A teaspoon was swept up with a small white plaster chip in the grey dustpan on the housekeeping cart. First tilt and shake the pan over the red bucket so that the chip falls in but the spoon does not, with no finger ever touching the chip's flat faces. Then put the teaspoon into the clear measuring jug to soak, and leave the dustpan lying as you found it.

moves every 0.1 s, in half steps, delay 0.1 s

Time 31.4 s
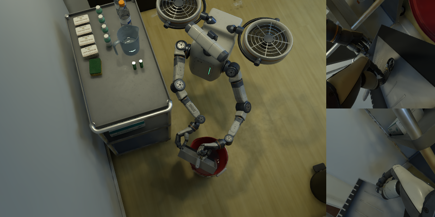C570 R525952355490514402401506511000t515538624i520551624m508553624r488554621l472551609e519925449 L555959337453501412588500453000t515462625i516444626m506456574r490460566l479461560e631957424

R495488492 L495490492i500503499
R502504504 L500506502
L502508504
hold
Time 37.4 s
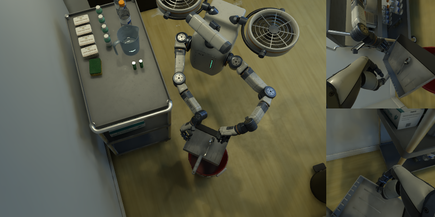C570 R535951368514581443409533525000t516539624i521552625m506554625r488552621l473549608e521898449 L583922357473579445590500456000t515462624i516444625m506456574r490460566l479460559e652896422

R500454500t503531484i499490496m499487493r501494497e498454500 L500456500e500454500
R500456500e498456500 L500456500e500456500
R500454500e498456500 L500456500e500456500
R500454500m501489494r500496498e498456500 L500456502e500454500
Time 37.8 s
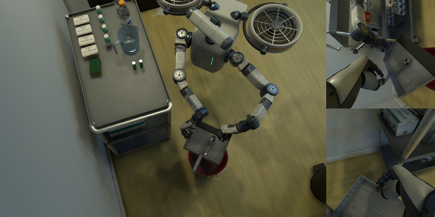C570 R535941368514581443409533525000t515539624i521553625m503553625r488550620l473549608e521888449 L583912357473579445590500456000t515462624i516444625m506456574r490460566l479460559e652886422

R500452500e498454500 L500454502e500454500
R500454500e498454500 L500454500e500456500
R500454500e498454500 L498454500e500454500
R500454500e498456500 L500456500e500454500
